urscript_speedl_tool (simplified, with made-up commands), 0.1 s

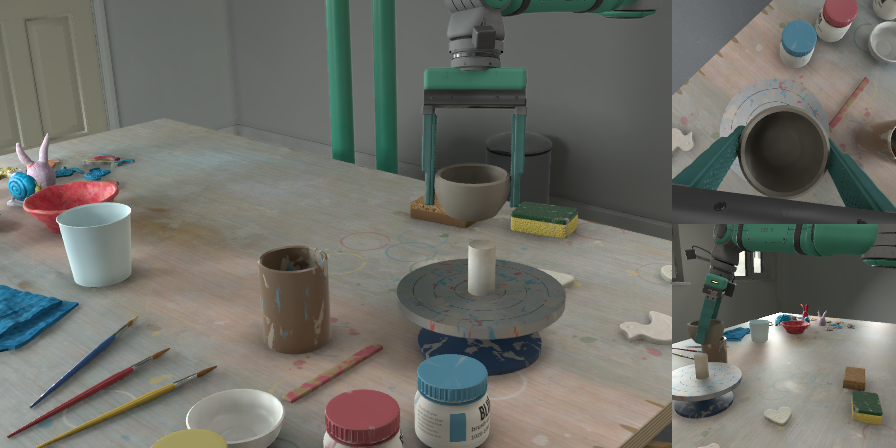R 163 372 1082, -6 95 -31, -98 0 19, 98. Camera 581, -1 35 94, 100 4 0

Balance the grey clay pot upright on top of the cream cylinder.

speedl(in_tool([0.026, -0.042, 0.063, 0.01, 0.00, -0.03]), a=5)
rq_move(68)
